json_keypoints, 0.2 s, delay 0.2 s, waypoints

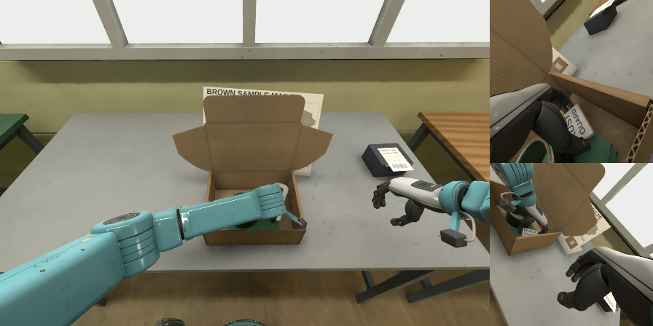R 366 -339 1012, 0 0 -100, 94 34 0, 32, tips 15 23 124, 21 71 125, 4 70 125. L 460 -100 864, 0 0 -100, -94 33 0, 65, tips 15 -6 124, 21 -86 126, 3 -86 125. Base. Head 0 48. Camera 116 0 1466, 67 0 -74, 0 -100 0
{"right": {"points": [366.0, -338.5, 1132.4, 341.6, -347.9, 1012.4, 390.7, -329.8, 1012.5], "thumb": [15.0, 23.0, 124.0], "index": [21.1, 70.6, 124.8], "middle": [3.9, 70.2, 125.0]}, "left": {"points": [460.4, -100.4, 984.3, 420.1, -86.5, 864.3, 500.6, -114.5, 864.4], "thumb": [14.7, -5.7, 124.5], "index": [20.9, -85.6, 125.7], "middle": [3.4, -86.5, 125.3]}, "base": [0.0, 0.0, 0.000], "head": [0.001, 0.840]}

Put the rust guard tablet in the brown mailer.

{"right": {"points": [365.7, -337.7, 1132.9, 341.0, -347.5, 1012.9, 390.8, -329.2, 1012.9], "thumb": [15.0, 22.9, 124.0], "index": [21.1, 70.5, 124.8], "middle": [3.9, 70.1, 125.1]}, "left": {"points": [460.7, -100.3, 970.1, 427.1, -88.8, 850.1, 494.1, -112.1, 850.1], "thumb": [14.9, -20.6, 123.6], "index": [20.3, -76.8, 125.4], "middle": [3.8, -81.2, 125.0]}, "base": [0.1, 0.0, 0.000]}
